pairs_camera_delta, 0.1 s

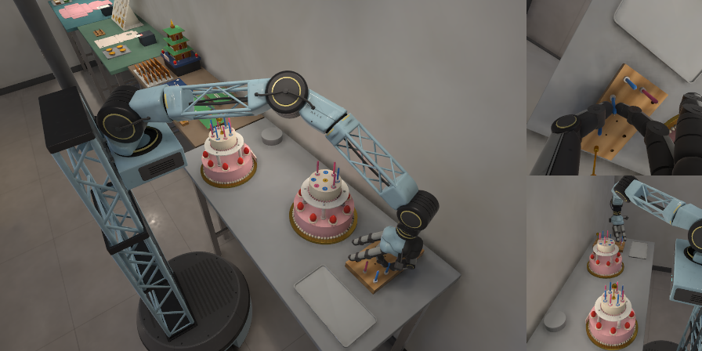R 407 284 1086, 0 70 72, -91 -29 29, 2, tips 0 -14 175, 30 116 165, 0 11 178, -30 119 162. Camera 1075, -8 -72 -69

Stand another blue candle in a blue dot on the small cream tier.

position x=-3 y=-14 z=-11 grip=-2 thumb thumb_x=+0 thumb_y=+8 thumb_z=-4 index index_x=+0 index_y=-6 index_z=+4 middle middle_x=+0 middle_y=-13 middle_z=-6 ring ring_x=+0 ring_y=-8 ring_z=+6
